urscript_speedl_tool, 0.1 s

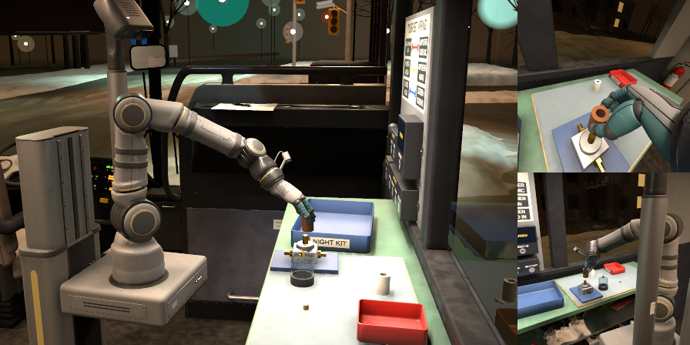R 120 422 1334, 47 86 21, 41 0 -91, 24, tips 13 21 104, 18 58 105, 3 58 105. Base. Camera 1424, 0 22 97, 100 0 0

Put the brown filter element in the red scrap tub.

speedl(in_tool([-0.012, 0.230, 0.026, -0.18, 0.00, 0.31]), a=5)
rq_move(226)
set_thumb([0.000, 0.000, 0.000])
set_index([0.000, 0.000, 0.000])
set_middle([0.000, 0.000, 0.000])
set_base([0.000, 0.000, 0.00])
